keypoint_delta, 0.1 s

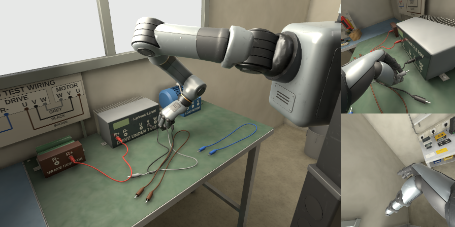R 687 1 1030, -62 39 68, 78 32 54, 96, tips 17 -13 122, 29 106 123, 6 107 125, -18 107 121. L -41 506 872, -22 93 28, 76 -1 65, 6, tips 16 -36 124, 25 -59 125, 6 -58 124, -14 -43 56. Base. Camera 566, -2 46 89, 100 3 0

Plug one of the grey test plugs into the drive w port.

R500500500 L497500503498502493508502501t502488496i499508497m500505498r500501500 B500500500
